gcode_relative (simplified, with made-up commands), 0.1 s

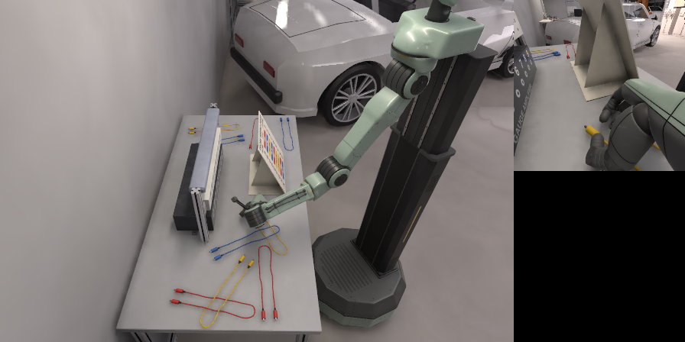R 600 -171 839, 27 -51 -82, -88 -47 0, 12, tips 22 34 129, 23 78 130, 8 52 90, -13 48 80. Base. Camera 933 742 1977, -28 -67 -68, -92 40 -1

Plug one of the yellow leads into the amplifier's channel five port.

G91 G1 X1.5 Y-1.8 Z-6.0 A0.0 B0.0 C0.0 S11.8
